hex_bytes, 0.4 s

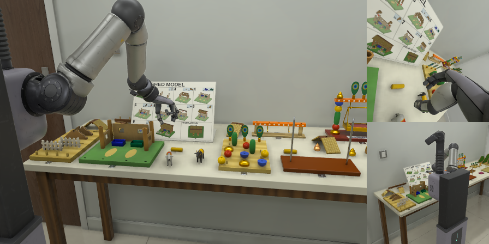R -74 362 1116, 11 99 -4, 88 -8 46, 35, tips 13 15 105, 20 63 106, 6 64 106, -8 34 55. Base. Camera 1296, -1 32 95, 100 3 0

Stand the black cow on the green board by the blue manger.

6459AC84687F851B888F5800800800800800800800800800800800800800800800
